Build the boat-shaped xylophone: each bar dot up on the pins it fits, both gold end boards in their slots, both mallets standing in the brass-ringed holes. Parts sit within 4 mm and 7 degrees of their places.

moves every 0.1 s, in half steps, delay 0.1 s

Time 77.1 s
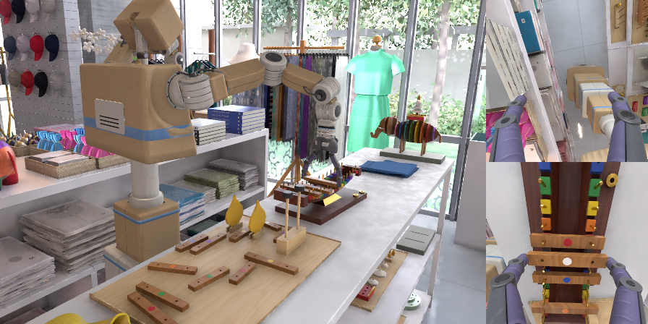C514 R569598577494600493575500434120t500432646i500568647e524506595 L427560701500600500572500430126t500575646i500426647e375484713

R496510499
R497508500
R497508500
R497506497
hold
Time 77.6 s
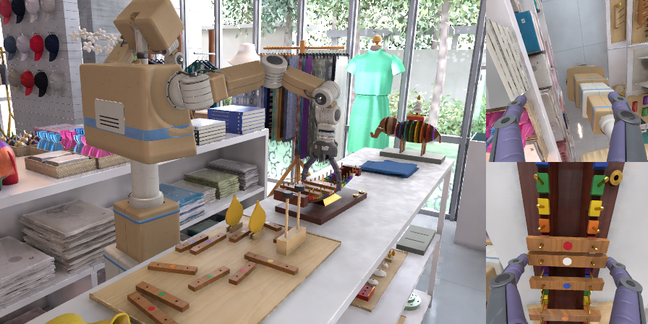C514 R569601577494600493575500434120t500432646i500568647e525508595 L427560701500600500572500430126t500575646i500426647e375484713

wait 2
R497498500t500510502i500485503
Rt500501500i500499500
Rt500498500i500502500
R498494499t500496500i500504500
R497480497t500493499i500506499
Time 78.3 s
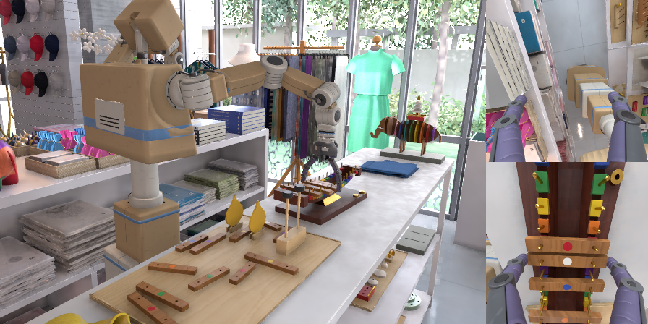C514 R569602577494600493575500434122t500431646i500570646e525509595 L427560701500600500572500430126t500575646i500426647e375484713

R497462497
R493440496500502500500
R486430491500504500500i500501500e485450496
R468454476500512500500
R451486462500520500500
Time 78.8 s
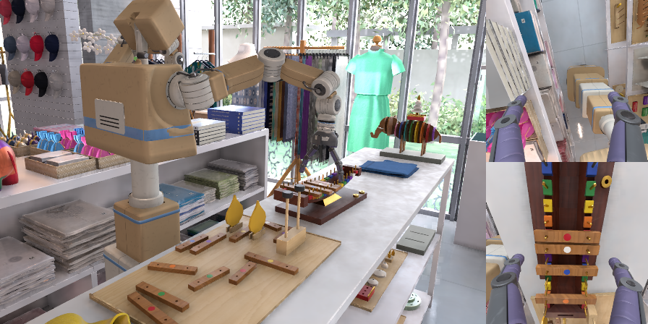C514 R568592576494600493574500433126t500423645i500576645e522501595 L427560701500600500572500430126t500575646i500426647e375484713

R452508463500520500500
R466512475500514500500
R483508486
R494500495
hold
